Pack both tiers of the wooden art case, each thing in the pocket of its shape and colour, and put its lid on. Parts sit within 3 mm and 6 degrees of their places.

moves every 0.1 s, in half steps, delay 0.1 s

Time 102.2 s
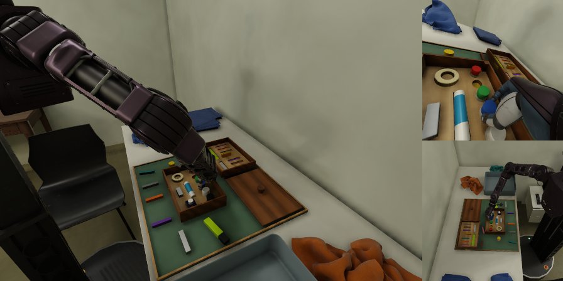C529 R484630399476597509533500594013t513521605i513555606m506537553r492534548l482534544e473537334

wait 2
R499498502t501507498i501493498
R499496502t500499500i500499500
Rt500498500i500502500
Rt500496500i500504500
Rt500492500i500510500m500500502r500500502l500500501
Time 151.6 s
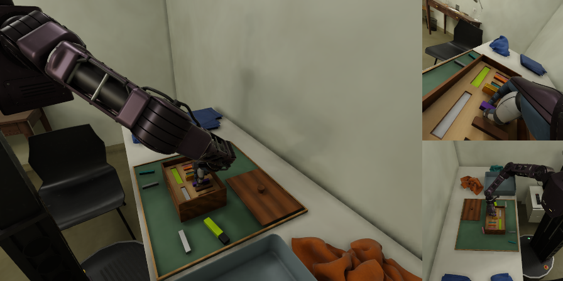C529 R481621392476597490461500592003t513528605i514551606m506538553r491536547l482535543e474537335

Rt500495500i499505500m500500502r500500501l500500502
Rt500497500i500503500m500499506r500498505l500498504
R497496501m500499504r500499504l500499503
R497488501m500499506r500499506l501498504
R498478499l500500502
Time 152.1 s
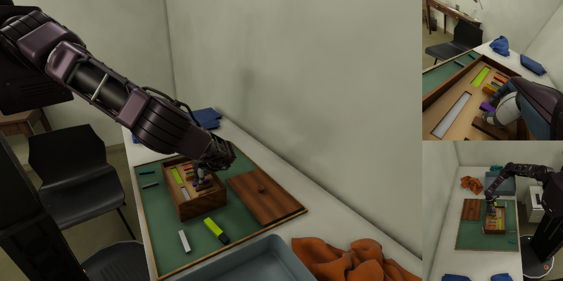C529 R481621392476597490461500592010t513524605i513555606m506537557r491534551l481534546e474537334

R498474499m499500504r500499504
R498478499i500499500r500500502l500500501
Rm500500502
R499494502m500500501l501500501
Rl501500501
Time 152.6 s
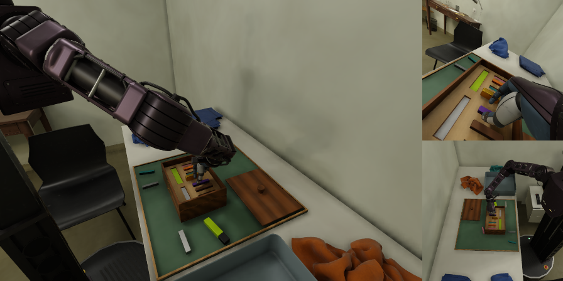C529 R481616392476597490461500592009t513524605i513555606m505537562r491534555l481533549e474534332

hold
R497500501
hold
hold
R497500501
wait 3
R497488496501498498500t499492500i499508500
R497476492501492498500
R495468484502482496500
